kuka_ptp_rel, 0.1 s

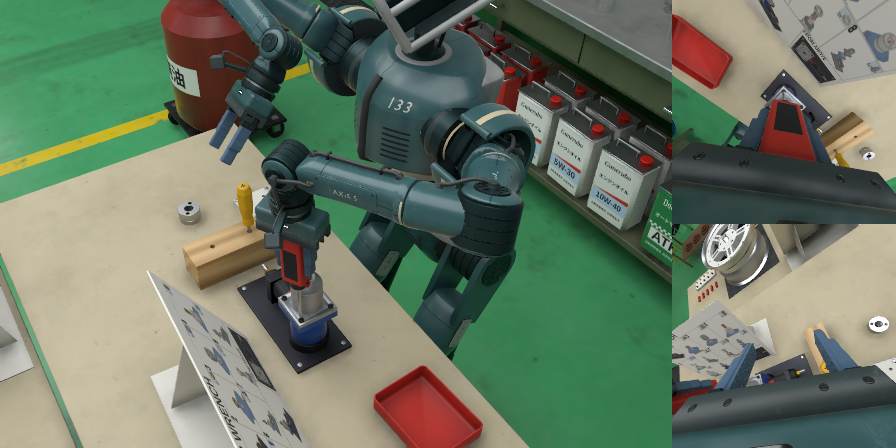R joints 131 40 -102 137 -101 77 -64, 399 -99 321, 68 9 -73, -17 -95 -27, 80. L joints 123 44 -110 111 115 -86 92, 402 170 260, -2 -1 -100, 49 -87 0, 42. Torso joints 403. Base. Camera 808 954 1163, -39 -62 -68, -85 53 -1

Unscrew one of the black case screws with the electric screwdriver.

L: PTP_REL {A1 -0.08, A2 -0.01, A3 -0.03, A4 0.08, A5 -0.08, A6 0.09, A7 0.07}
L: GRIP(26.9)
